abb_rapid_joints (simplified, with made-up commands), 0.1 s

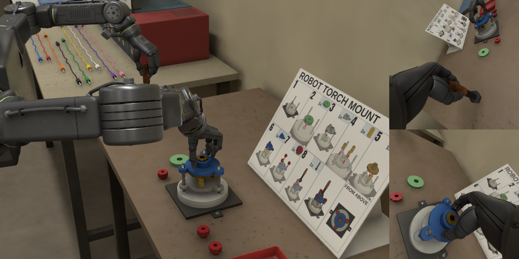R joints 105 36 -119 109 66 -38 49, 525 -61 114, 0 0 -100, 79 61 0, 54, tips 13 6 105, 20 72 105, 6 73 105, -8 33 56, -18 33 50. L joints 102 87 -99 109 104 -58 -21, 464 360 190, 0 0 -100, -76 65 0, 15, tips 12 -24 105, 18 -52 106, 3 -50 105, -10 -45 102, -23 -46 92. Torso joints 705. Base. Camera 260 -1041 715, 22 86 -46, 97 -25 -2
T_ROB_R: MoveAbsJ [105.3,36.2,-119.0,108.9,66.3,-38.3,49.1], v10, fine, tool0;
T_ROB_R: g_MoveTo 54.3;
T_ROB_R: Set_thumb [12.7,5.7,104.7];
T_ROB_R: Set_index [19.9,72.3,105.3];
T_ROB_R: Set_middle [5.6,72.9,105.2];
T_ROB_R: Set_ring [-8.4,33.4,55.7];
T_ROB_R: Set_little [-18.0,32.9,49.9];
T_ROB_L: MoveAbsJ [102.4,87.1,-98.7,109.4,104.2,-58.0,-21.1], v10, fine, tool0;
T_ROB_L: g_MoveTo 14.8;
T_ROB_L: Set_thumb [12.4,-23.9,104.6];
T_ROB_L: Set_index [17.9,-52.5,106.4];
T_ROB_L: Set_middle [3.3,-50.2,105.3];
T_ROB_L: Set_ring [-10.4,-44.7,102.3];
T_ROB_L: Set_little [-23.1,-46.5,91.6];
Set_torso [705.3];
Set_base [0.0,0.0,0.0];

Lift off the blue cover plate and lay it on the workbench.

T_ROB_R: MoveAbsJ [104.6,36.2,-119.0,108.9,64.9,-38.3,50.1], v40, fine, tool0;
T_ROB_R: Set_thumb [12.7,5.8,104.7];
T_ROB_R: Set_index [19.9,72.4,105.3];
T_ROB_R: Set_middle [5.2,72.6,105.2];
T_ROB_R: Set_ring [-8.4,33.4,55.0];
T_ROB_R: Set_little [-17.7,32.9,49.7];
T_ROB_L: MoveAbsJ [102.5,87.1,-98.7,109.5,104.2,-58.2,-21.0], v10, fine, tool0;
T_ROB_L: g_MoveTo 0.0;
T_ROB_L: Set_thumb [14.1,-37.8,100.6];
T_ROB_L: Set_index [17.2,-38.8,101.5];
T_ROB_L: Set_middle [4.0,-49.0,105.2];
T_ROB_L: Set_ring [-10.4,-44.6,102.3];
T_ROB_L: Set_little [-23.0,-46.5,91.6];
Set_base [-0.1,0.0,0.0];
